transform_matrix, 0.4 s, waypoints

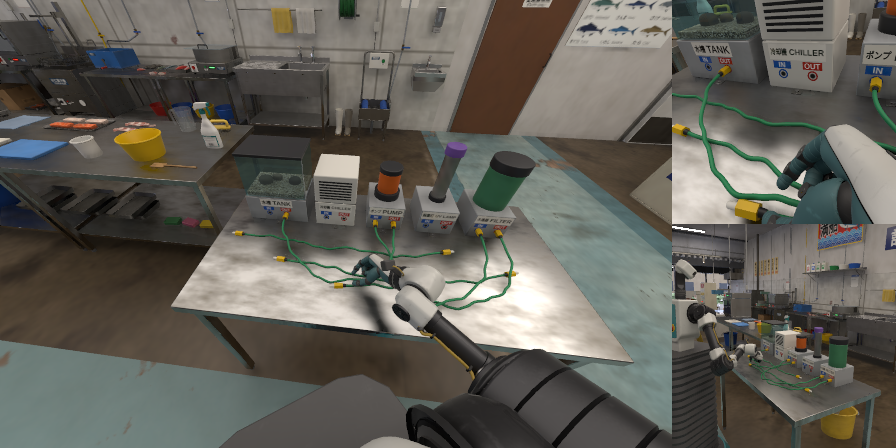R 405 -256 67, 28 63 -73, 92 -40 0, 11, tips 15 28 124, 15 66 125, 6 44 74, -10 40 66, -21 39 59. Base. Head -24 42. Camera 81 -40 659, 66 -30 -69, -41 -91 1
matrix: 0.289 0.916 0.277 0.405 0.667 -0.401 0.628 -0.256 0.686 0.003 -0.727 0.067; gripper: 0.011; thumb: 0.015 0.028 0.124; index: 0.015 0.066 0.125; middle: 0.006 0.044 0.074; ring: -0.010 0.040 0.066; little: -0.021 0.039 0.059
base: 0.000 0.000 0.000
head: -0.420 0.733

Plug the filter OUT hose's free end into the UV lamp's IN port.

matrix: 0.278 0.924 0.261 0.424 0.680 -0.382 0.626 -0.222 0.679 0.003 -0.734 0.039; gripper: 0.004; thumb: 0.014 0.034 0.124; index: 0.015 0.061 0.125; ring: -0.010 0.040 0.065
head: -0.418 0.733
